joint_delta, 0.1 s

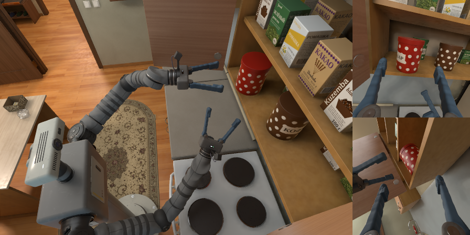R joints 52 -3 -24 84 -54 8 -71, 709 49 1381, 54 49 68, 84 -41 -37, 124. L joints 109 36 -63 94 64 -71 -112, 698 138 1530, 97 -26 0, -26 -97 0, 124. Camera 412 -389 2040, 12 59 -80, 97 -25 -4

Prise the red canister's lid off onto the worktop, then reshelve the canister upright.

R500500501499500501499500 L497484496470486514489500
